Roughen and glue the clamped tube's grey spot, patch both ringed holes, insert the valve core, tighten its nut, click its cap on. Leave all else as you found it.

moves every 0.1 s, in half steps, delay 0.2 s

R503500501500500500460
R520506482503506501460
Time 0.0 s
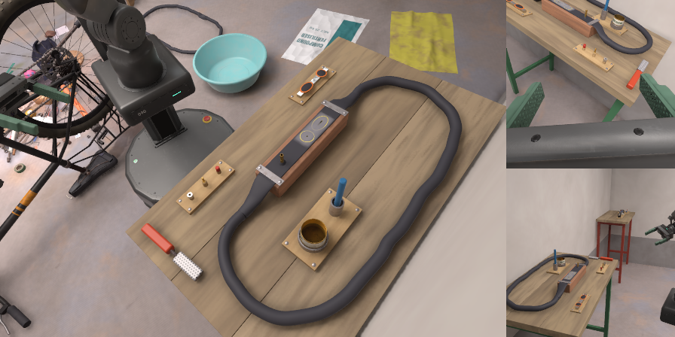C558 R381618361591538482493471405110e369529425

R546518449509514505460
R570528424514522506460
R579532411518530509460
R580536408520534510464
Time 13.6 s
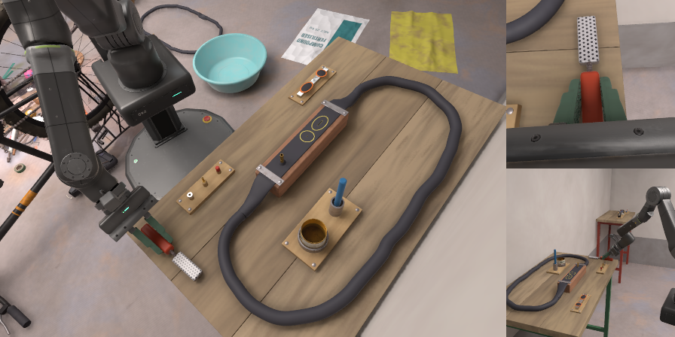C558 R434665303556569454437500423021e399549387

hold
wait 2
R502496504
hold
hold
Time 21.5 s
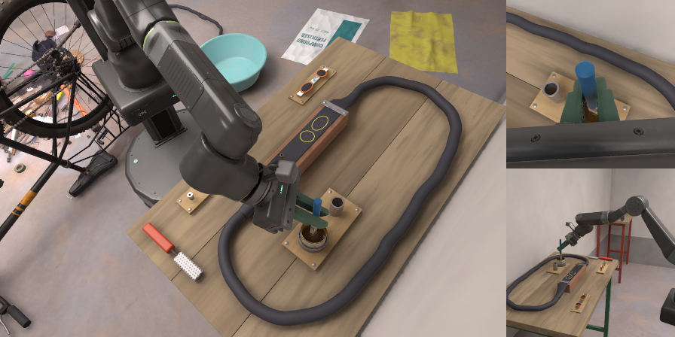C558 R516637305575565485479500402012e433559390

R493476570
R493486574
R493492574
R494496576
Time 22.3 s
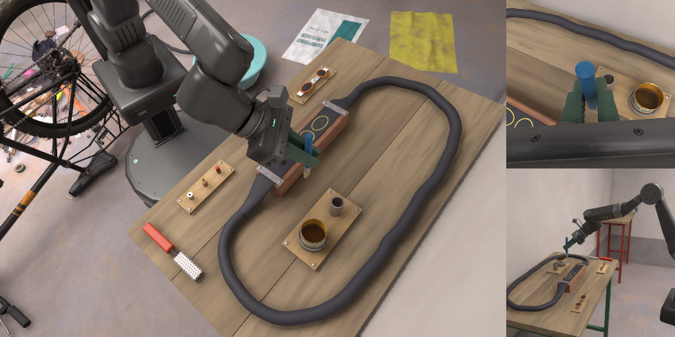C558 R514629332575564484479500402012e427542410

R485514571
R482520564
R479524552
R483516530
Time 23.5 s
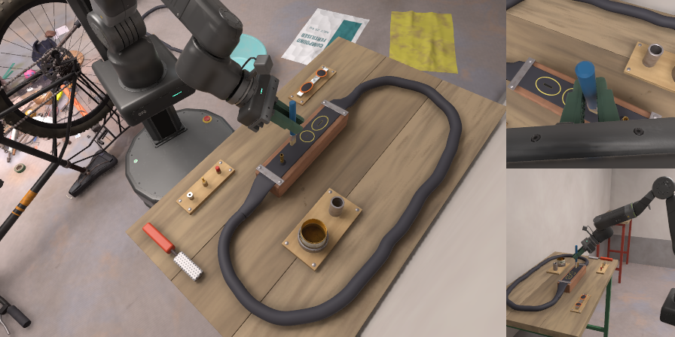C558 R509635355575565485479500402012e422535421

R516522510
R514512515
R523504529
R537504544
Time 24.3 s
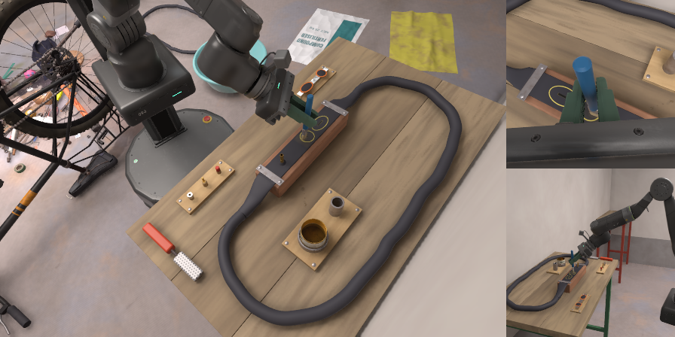C558 R518639363575564483479499402013e427537423

R547502557
R542500551501500497500
R509498514
R471498472
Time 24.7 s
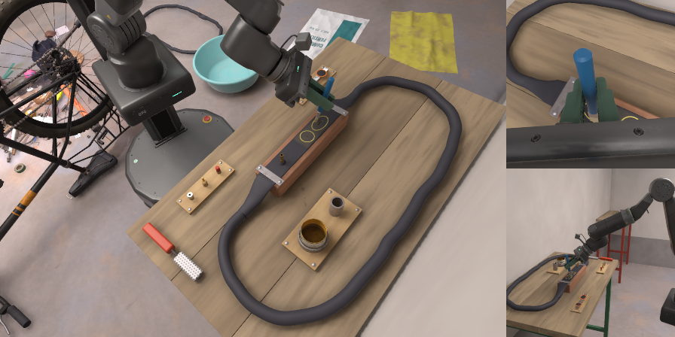C558 R529639375575564484479500402013e432537428

R450498446
R448498443499498498500
R450498446
R451498448499500498500
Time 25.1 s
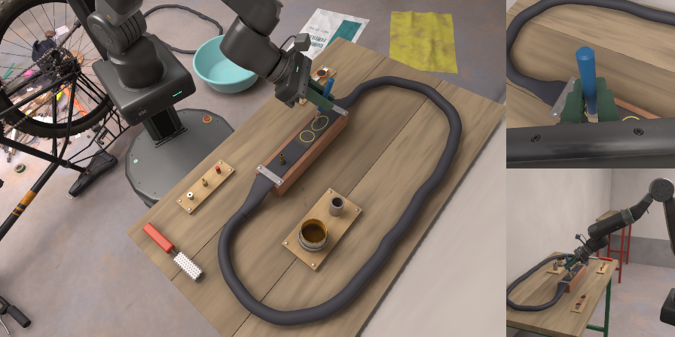C558 R526640372576563484479500402012e431537427

R451498448
R458498454
R491498491
R526498532
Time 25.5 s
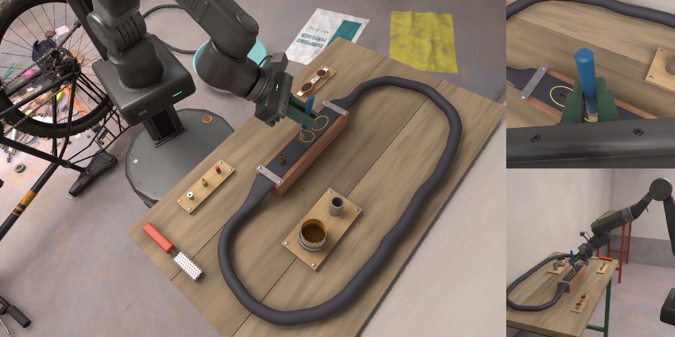C558 R516639360577562485480501402012e426537421

R546498554
R546498555499500498500
R546500555
R546498554499500498500
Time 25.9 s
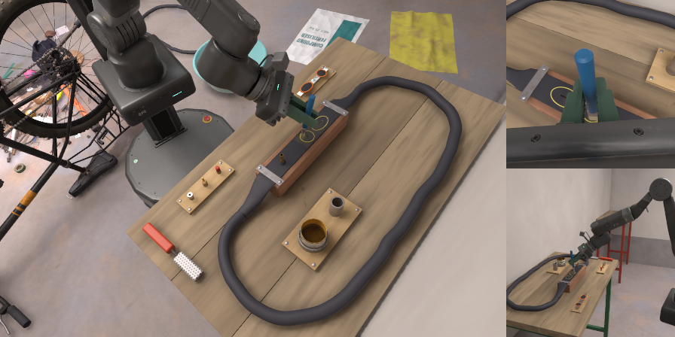C558 R519639364577562484480500402012e427537422

R546500555501500497500
R539498548
R505498511501500497500
R472498469
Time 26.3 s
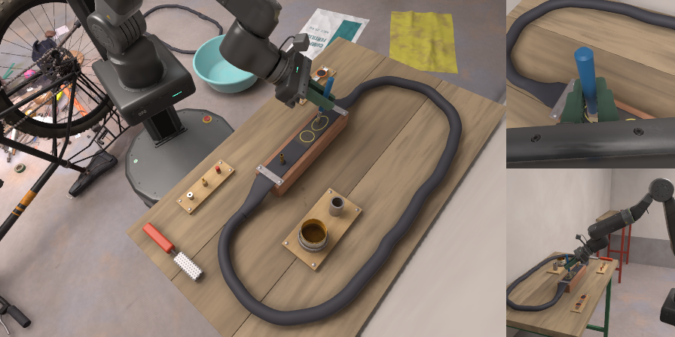C558 R529639375578561484479500402012e432537427

R452498446
R449498445
R448498447
R449498449499500498500
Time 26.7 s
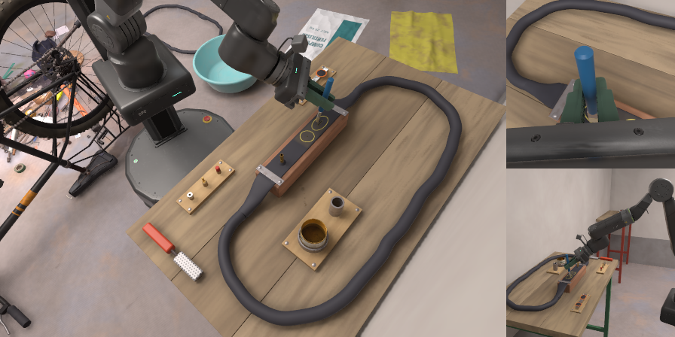C558 R526639372578560484479501402012e430537425

R451498448
R454498451
R470498470
R489498490
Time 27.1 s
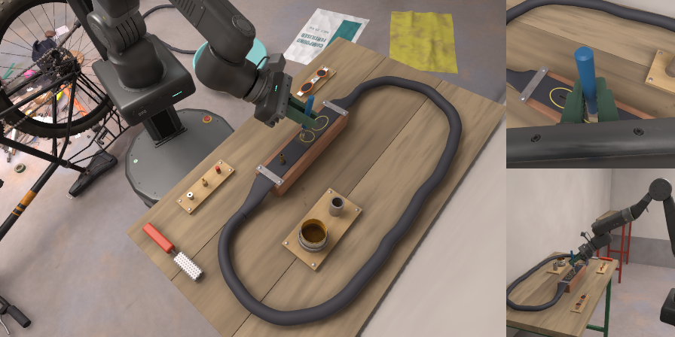C558 R516639360579559484480501402012e426537420

hold
hold
hold
R518498523499500498500
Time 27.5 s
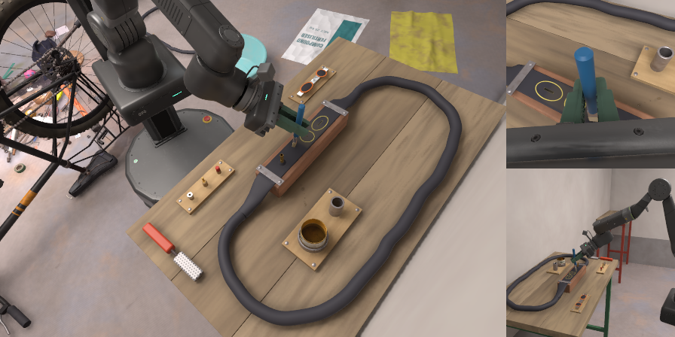C558 R512639356579559484480501402012e424537418

R540500545
R549500556
R546500555
R545498556501500497500
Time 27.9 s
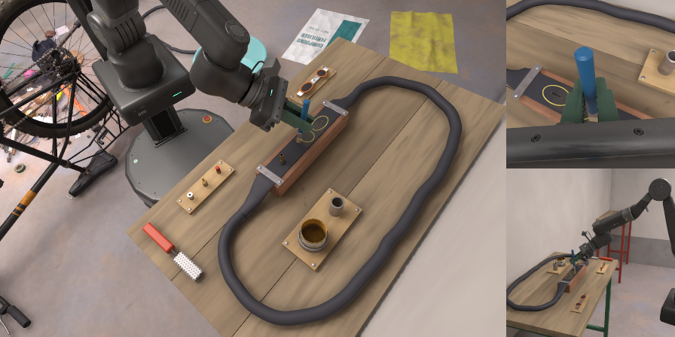C558 R516639361579559484480500402012e426537420

R546498554
R546498554
R539498548499500498500
R505498511
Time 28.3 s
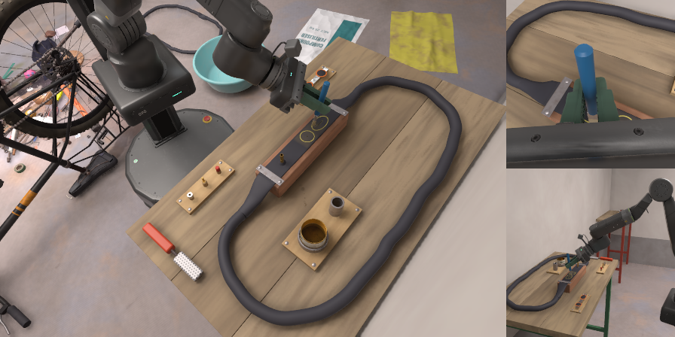C558 R527639372580558483479500402012e430537425

R470498470
R450498446
R449498445499500498500
R451498448
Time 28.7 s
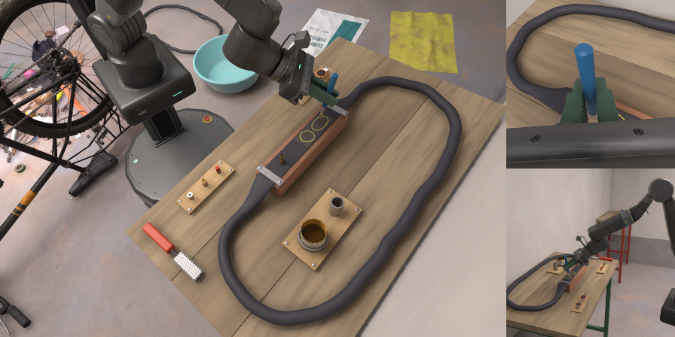C558 R529639375580558483479500402012e431537426

R451498448
R450498446
R458498454499500498500
R492498493
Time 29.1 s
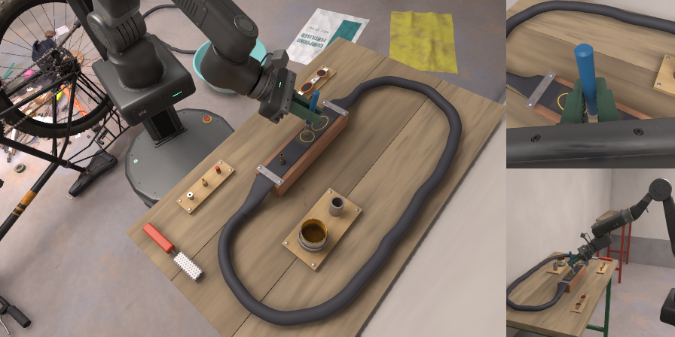C558 R519639363581557483479501402012e427537420

R527500534
R546500554
R546500555499500498500
R546498555
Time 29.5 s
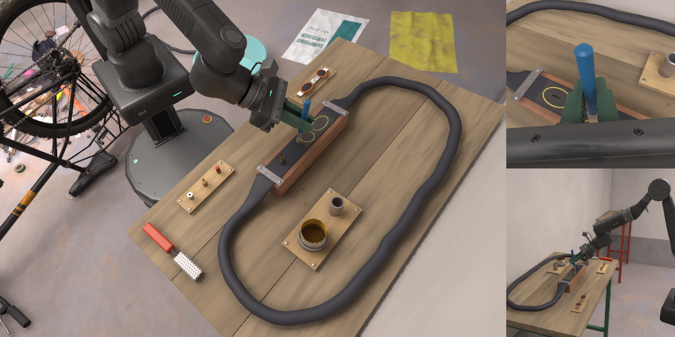C558 R517639361581556483479500402012e426537419

R546498555
R546498555
R539498548501500497500
R507498510
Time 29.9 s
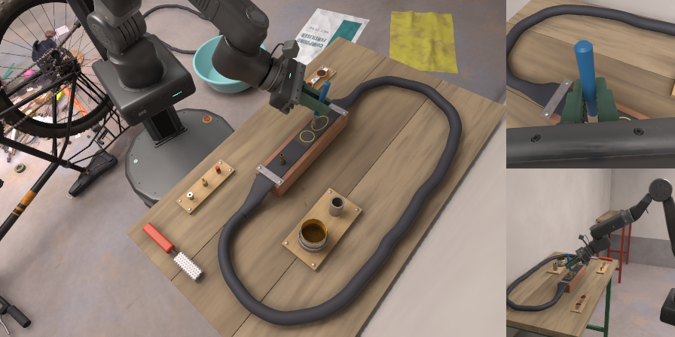C558 R527640372581556483479500402012e430537424

R469498468
R450498446499500498500
R449498445
R451498448
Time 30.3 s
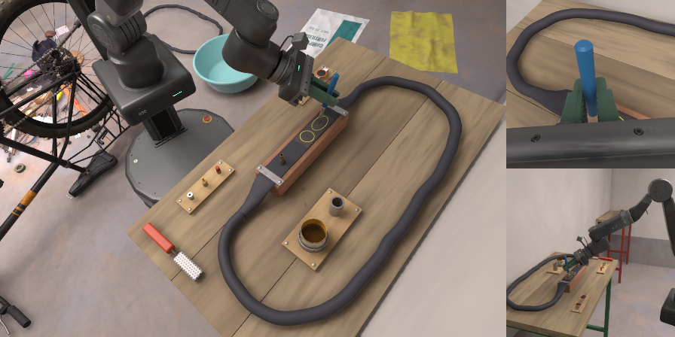C558 R529640375582555483479501402012e431538425

R451498448
R451498448499500498500
R454498451
R470498470
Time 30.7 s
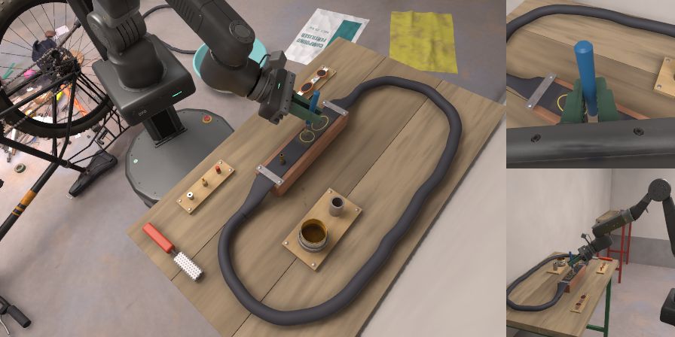C558 R519640363582554483479500402012e426538419

hold
hold
hold
hold
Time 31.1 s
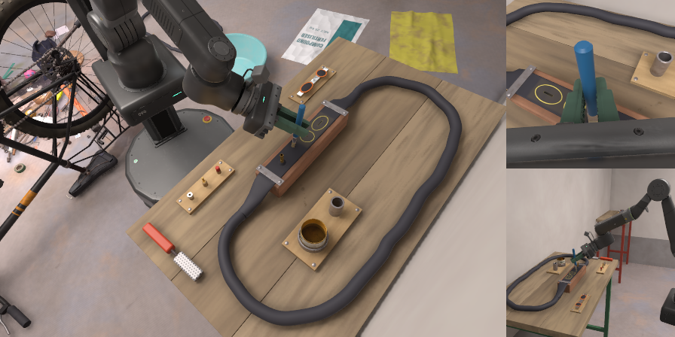C558 R512639356583554483479500402012e424538416

hold
R519498522
R539498544499500498500
R547498557
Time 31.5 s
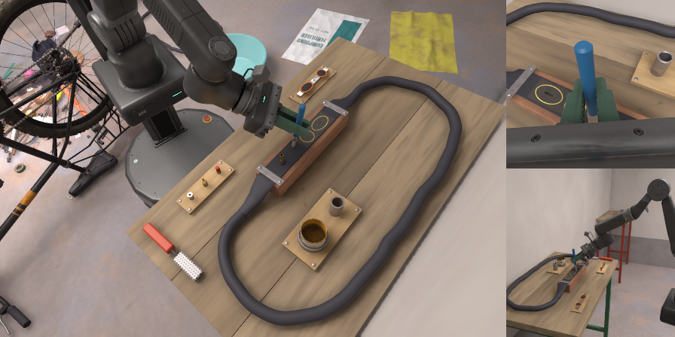C558 R513639356583554483479500402012e424538416

R546498555
R546498554
R546498554
R546498554501500497500
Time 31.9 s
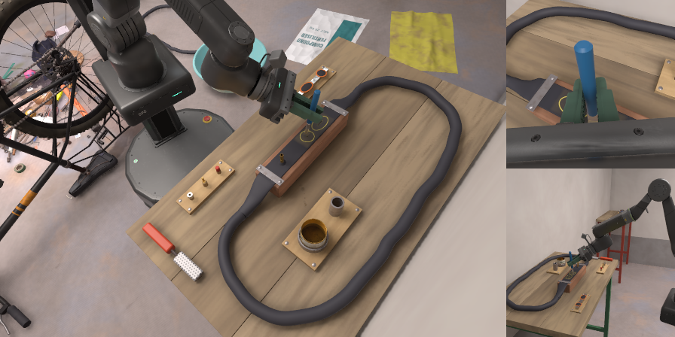C558 R522639366583553482479500402012e428538421

R540498545
R504498509
R470498470499498498500
R451498448
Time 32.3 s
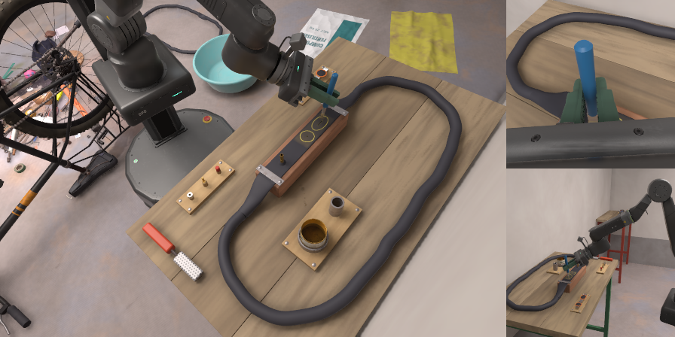C558 R532639377583552482479500402012e432538425

R450498446499500498500
R451498448
R450498446
R450500446
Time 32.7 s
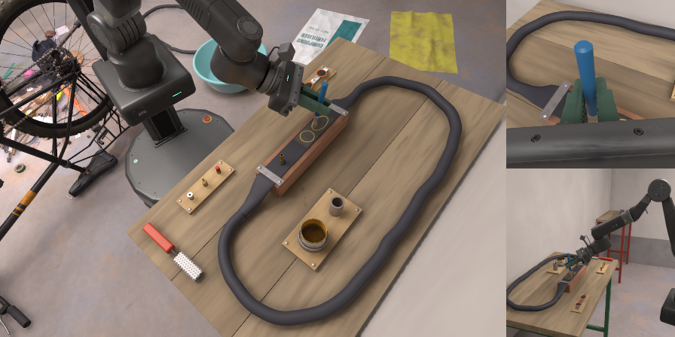C558 R524639369584551483480500402012e428538421

R457500456499500498500
R490498494
R526498532
R546500554
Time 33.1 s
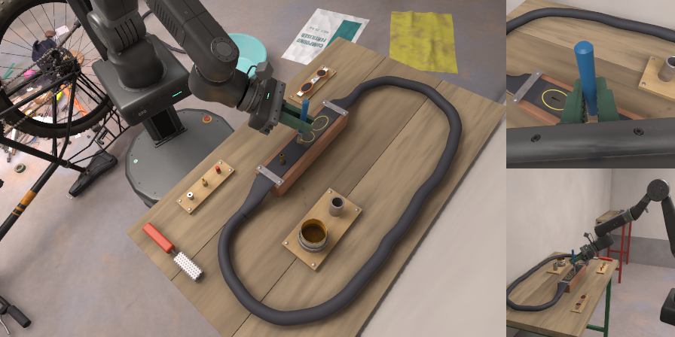C558 R514639358585551483480501402012e424538415

R546500555499502498500
R546498555
R546498555501500497500
R546498555
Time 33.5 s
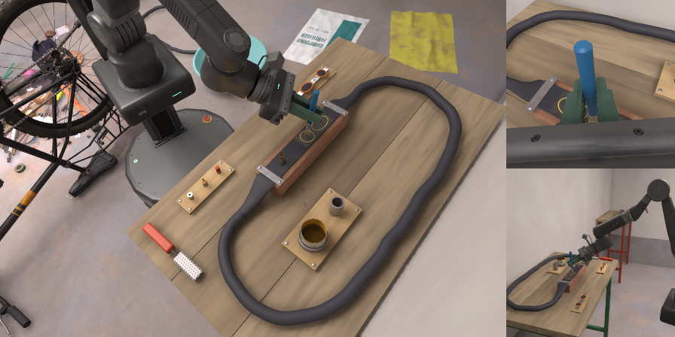C558 R522639366585550482479500402012e427538419

R540498547
R505498511
R470498470499500498500
R450498446
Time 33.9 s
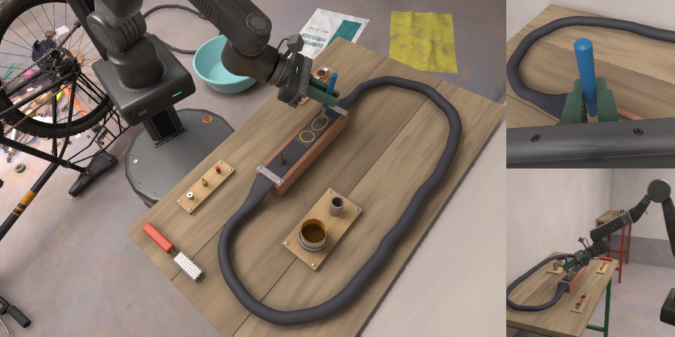C558 R532640377585550482479500402012e432538424

R449498445499500498500
R450498446
R451498448499500498500
R451498448
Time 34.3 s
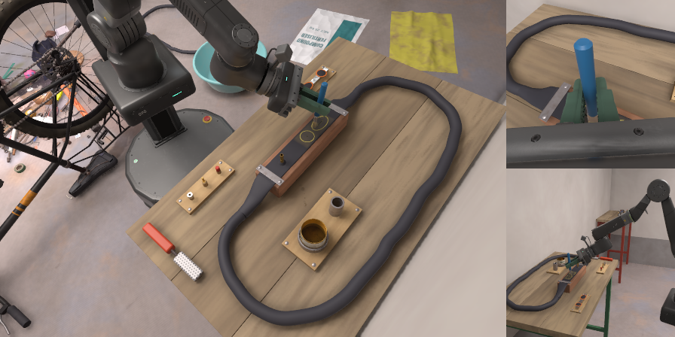C558 R524639369586549482479500402012e428538419

R455498453
R471498472
R489498492
hold
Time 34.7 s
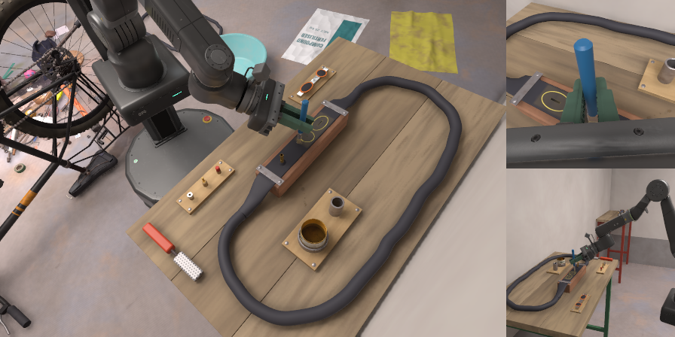C558 R514639357586548482479500402012e424539414

hold
hold
R518498523
R539498544499500498500
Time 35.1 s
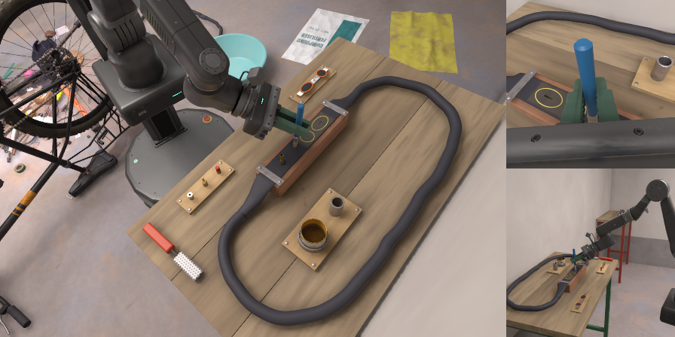C558 R513639356586548482479500402012e423539414

R547500557
R546500555
R546498555
R546498554501500497500
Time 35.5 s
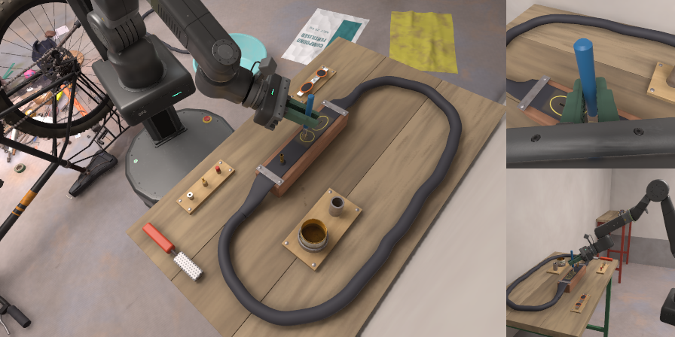C558 R520639363586547481479500402012e426538417

R546498554
R538498546
R507498510
R470498470501500497500
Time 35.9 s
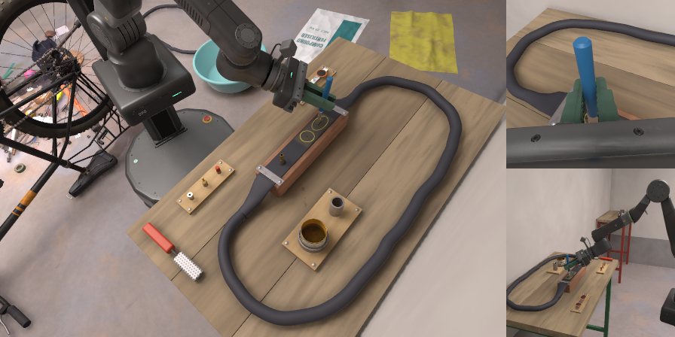C558 R530639375587547481479500402012e431539421

R451498448
R449498445499500498500
R450498446
R451498448
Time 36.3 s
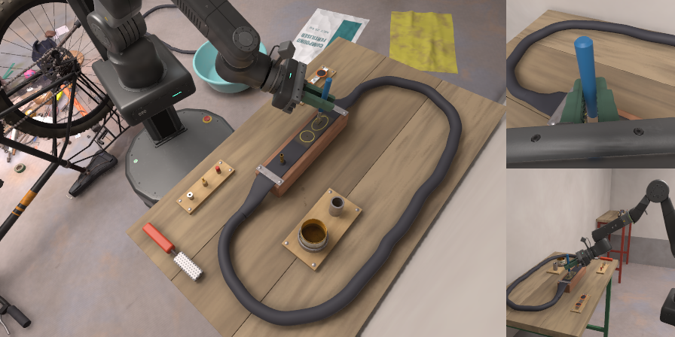C558 R527640372587546482479501402012e429539419

R451498448499500498500
R454496451
R468490466
R484480485499500503500
